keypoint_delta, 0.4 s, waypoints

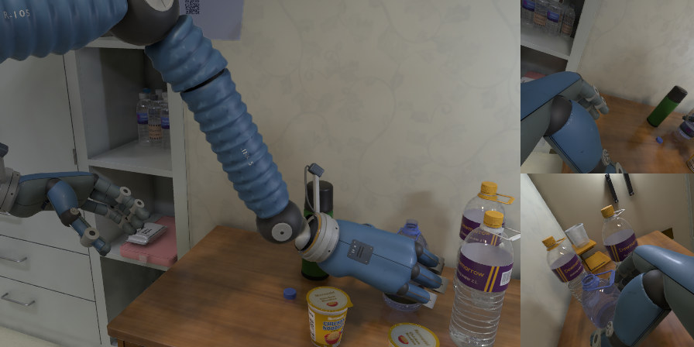R 300 485 832, 53 58 62, 76 0 -65, 81, tips 27 20 198, 37 126 200, 8 126 200, -22 127 194. L -293 434 884, 79 58 -22, -27 0 -96, 119, tips 26 -2 198, 37 -147 200, 7 -147 200, -22 -149 194. Camera 583, 0 33 94, 100 -1 0

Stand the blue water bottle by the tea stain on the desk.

R500500500505500496495500504t500507500i500499500m499500500r500492500 L500500500499500496501500505t500500500i500500500m500500500r500501500
